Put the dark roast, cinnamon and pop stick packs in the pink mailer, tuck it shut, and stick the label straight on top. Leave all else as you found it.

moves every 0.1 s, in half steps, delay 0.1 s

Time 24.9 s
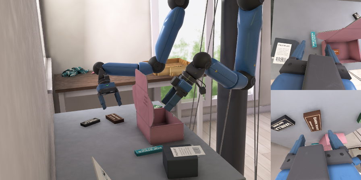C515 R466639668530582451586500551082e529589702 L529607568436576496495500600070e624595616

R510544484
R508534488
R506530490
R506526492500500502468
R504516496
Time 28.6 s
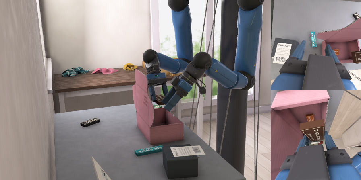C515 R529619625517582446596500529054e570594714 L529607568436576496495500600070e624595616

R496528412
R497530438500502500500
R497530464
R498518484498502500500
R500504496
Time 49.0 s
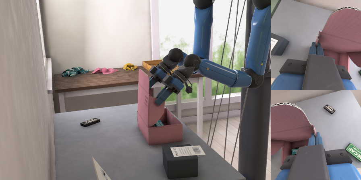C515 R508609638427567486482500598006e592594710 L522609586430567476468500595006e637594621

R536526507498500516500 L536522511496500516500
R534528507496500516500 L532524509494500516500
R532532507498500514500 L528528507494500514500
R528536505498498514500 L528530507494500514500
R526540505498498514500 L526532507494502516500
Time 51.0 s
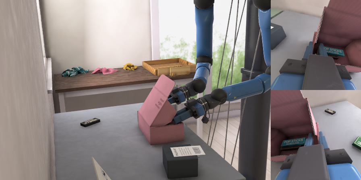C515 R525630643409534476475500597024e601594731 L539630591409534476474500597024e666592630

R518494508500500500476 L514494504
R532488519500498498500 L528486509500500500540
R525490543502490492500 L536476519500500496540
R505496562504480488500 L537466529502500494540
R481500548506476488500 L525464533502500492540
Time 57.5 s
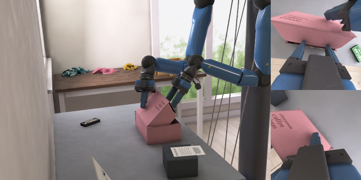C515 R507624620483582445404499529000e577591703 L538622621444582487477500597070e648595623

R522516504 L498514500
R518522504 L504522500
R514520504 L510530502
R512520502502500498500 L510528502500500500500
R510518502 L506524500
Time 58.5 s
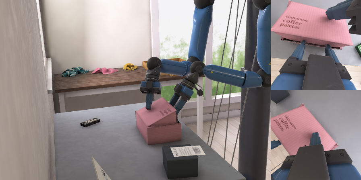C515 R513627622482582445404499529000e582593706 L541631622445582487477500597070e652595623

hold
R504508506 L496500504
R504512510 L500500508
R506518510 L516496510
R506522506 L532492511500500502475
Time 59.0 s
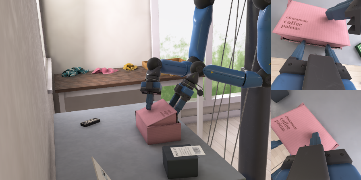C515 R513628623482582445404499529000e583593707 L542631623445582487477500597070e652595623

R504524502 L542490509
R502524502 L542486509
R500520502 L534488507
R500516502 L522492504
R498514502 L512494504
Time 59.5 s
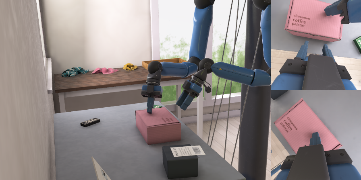C515 R514633623483582445404499529000e584593707 L552628625444582487477500597046e662593621

L506496504
hold
hold
hold
R498504502 L498504478502496502500
R500498502 L497506454508492506500
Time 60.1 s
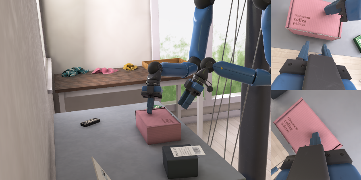C515 R514633623483582445404499529000e584593708 L554627626444582487477500597045e664593620

R500492500500502500500 L497510432514486510500
R498486498 L498510414518480512500
R500486500 L502510404524474515500
R500486502 L506510398528470517500
R498486504 L508510396532470519500
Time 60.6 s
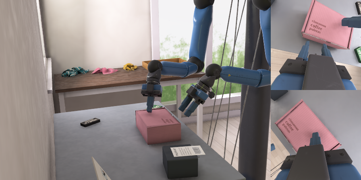C515 R514631623482582445405500530000e584593708 L553630606438578490463482591045e668592628

R496486506 L510508398536470519500
R494488508498500500500 L514506398538470519500
R492492512496500500500 L516506398540470517500
R492494516496500502500 L518506398544470517500
R492496518496500502500 L520504400544472515500
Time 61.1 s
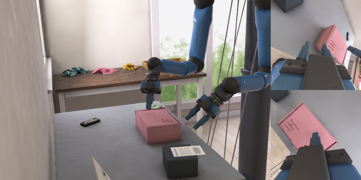C515 R513628625482581444405500530000e584593708 L557632577426567497447445565045e658593635

R492496518496500502500 L524504401544476513500
R490496518496500502500 L524504399544478513500
R492496516 L524504399544480511500
R492496516496500500500 L524504401542482507500
R492498514 L522504406536486505500
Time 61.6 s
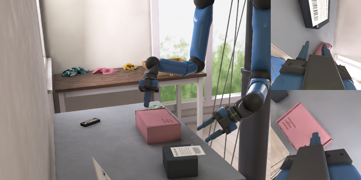C515 R510627630481579441405499530000e585594711 L564633549417555506447418522045e644595619

R494498514498500502500 L516504414528488505500
R496496512498500502500 L501502436518492502500
R496498510 L487500460510496500500
R496498506498500500500 L488500482
L496500496
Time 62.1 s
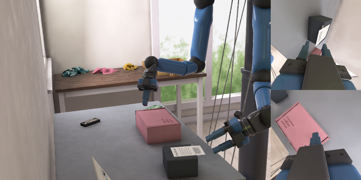C515 R509626633481577439405499530000e586594712 L567634530414549511450413497045e639591598

hold
R502500500
hold
hold
L490500500
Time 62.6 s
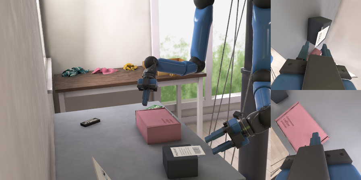C515 R509626634481577439405500530000e586594712 L566634529414549511450414496045e639591598

L480502502
L472502501
L468502499
L470500497
L474500497500498500460
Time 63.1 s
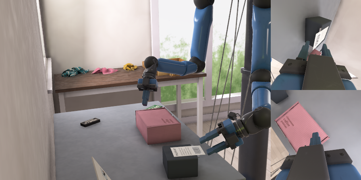C515 R508626634481577439405500530000e586594712 L561635529414549511450414496045e637590596

L484498500500498500460
L496496500500500500460
hold
L502494500500500500466
hold
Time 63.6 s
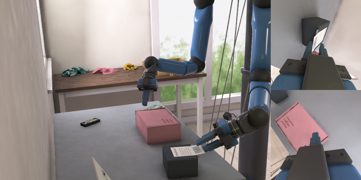C515 R508626634481577439405500530000e586594712 L556635528414550510450414496027e635590595

hold
hold
hold
hold
L500486500
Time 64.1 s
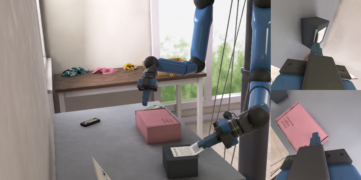C515 R508626634481577439405500530000e586594712 L556634528414549510450413496000e635590595

L500468500
L500452500
L502440502
L500430510
L494428522
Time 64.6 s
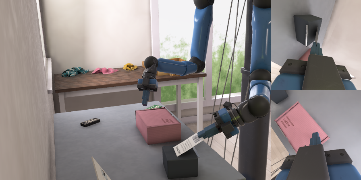C515 R509626634481577439405500530000e586594712 L556622528414550510450414496000e636590597

L485446550500498502500
L480470580500496502500
L476488597500496500500
L476496603
L476500603500496502500
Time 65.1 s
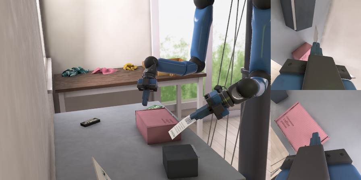C515 R508626634481577439405500530000e586594712 L551612547414550507450414495000e639594610

L476502601500496502500
L476502601500496500500
L476502601500496500500
L476502601500496502500
L476500601
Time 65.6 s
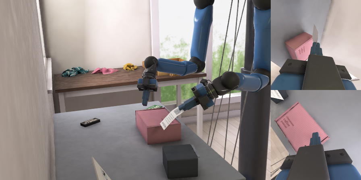C515 R508626634481577439405500530000e586594712 L544613575413550503450414493000e650595627

L476500601502498502500
L476502601502496500500
L476502601500496500500
L476500601500496500500
L476502597500496500500
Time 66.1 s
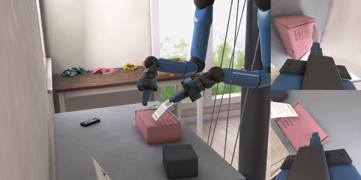C515 R509626634481577439405500530000e586594712 L536613604413550500451414491000e662593629

L478502586
L483502568502498500500
L487500548
L493500526
hold
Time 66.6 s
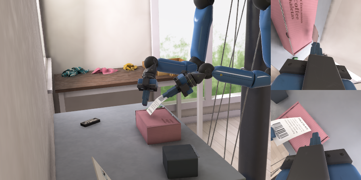C515 R508626634481577439405500530000e586594712 L531613623413550498451414489000e662594623

hold
hold
hold
L500518500
L500536500
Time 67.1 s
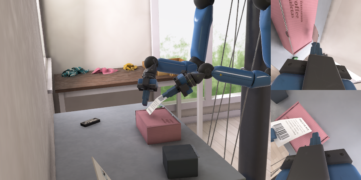C515 R509626634481577439405500530000e586594712 L531614623413550498451414489000e662594623

L500540500
L502538500
L502534500
R500500498 L500532500
R504502484 L500532500
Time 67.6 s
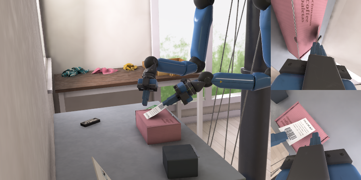C515 R508626634481577439405500530000e586594712 L531624623413550498451414489000e662593623

R505504466 L500530500
R507508450 L500526500
R509510440 L500520500
R511508440 L502512500
R509510450
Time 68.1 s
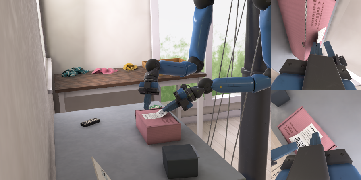C515 R510628623481577439405500530000e584593708 L531631623413550498451414489000e662594623

R505514468
R504516486 L500500500500500500513
R502518496
R500518498
R500512500
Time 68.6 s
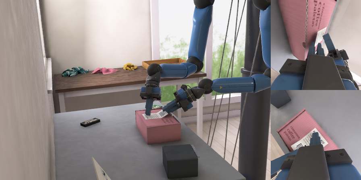C515 R512632615481577439405500530000e582592705 L531632623413550498451414489013e662594623

hold
hold
hold
hold
hold
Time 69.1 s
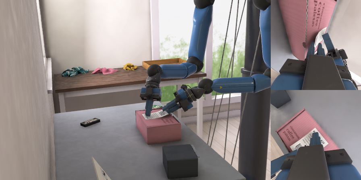C515 R512633615480576438405499530000e582592705 L531632623413550498451414489013e662594623

L512496494
L526494487
L532496485
R502504502 L530494485
R512492504 L530492483
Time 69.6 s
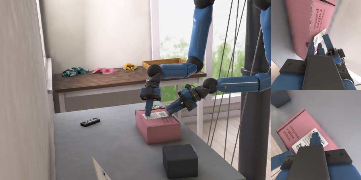C515 R512633615480576438405499530000e582592705 L537631620413550498451414489013e666593624

R524482505 L534490479500500500540
R534488507 L537480471500500500540
R540502509 L541472461500500500540
R530514507 L535462445498500502540
R514518502 L525454433498498502540
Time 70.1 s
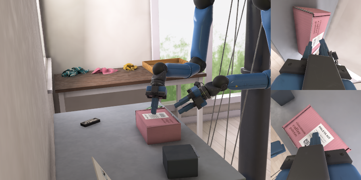C515 R519632617480577439405500530000e587594709 L547625612413550498451414489035e675590628

R504516500 L516452426500498500528
R500504500 L512450424
R510494502 L512450424
R522484506 L512454428
R534486507 L511460444
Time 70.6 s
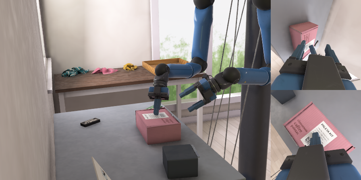C515 R522632618480577439405500530000e589594711 L552612592413549498451413489070e670590639

R544500509 L509470460
R532512505 L506484480
R514520504 L502496494
R504516502
hold
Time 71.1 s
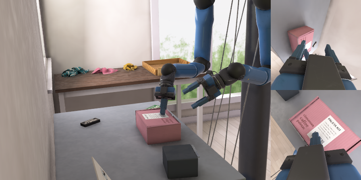C515 R529633619480576439405499530000e594595715 L554606585413549498451413489070e663592639

hold
hold
hold
R500490500
R500472502502500498540
R500456512500500500540
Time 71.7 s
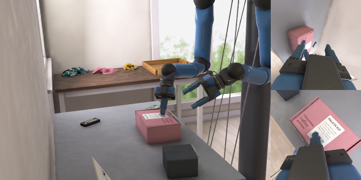C515 R530633619480577439405500530000e594595715 L554606584413549498451413489070e663592639

R501454526500500500540
R503454546500500500540
R503454564500500500540
R504454572500500500540
R504452572500500500531
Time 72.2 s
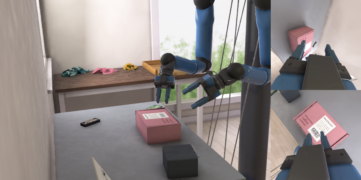C515 R530620629480577439405500530039e597595719 L554606584413549498451413489070e663592639

R501454570
R501458566
R503466552
R503476538
R500488520
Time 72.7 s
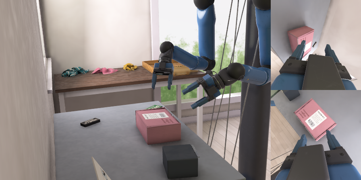C515 R530608648480577439405500530070e604595723 L554606584413549498451413489070e663592639

hold
hold
hold
hold
hold
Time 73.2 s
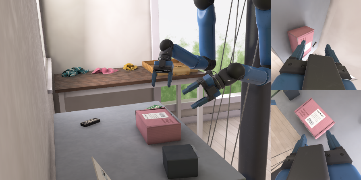C515 R530607650480577439405500530070e604595724 L554606584413549498451413489070e663592639

hold
hold
hold
hold
hold
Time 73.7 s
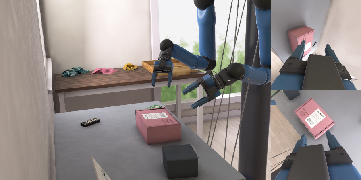C515 R530607650480577439405500530070e604595724 L554606584413549498451413489070e663592639

done
